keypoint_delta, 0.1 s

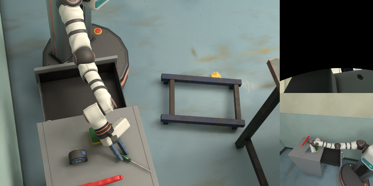R 86 1686 632, 53 63 -56, 64 13 76, 23. Camera 1834, 8 87 48, 100 -10 0

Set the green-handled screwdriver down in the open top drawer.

R500500500500500500500500500
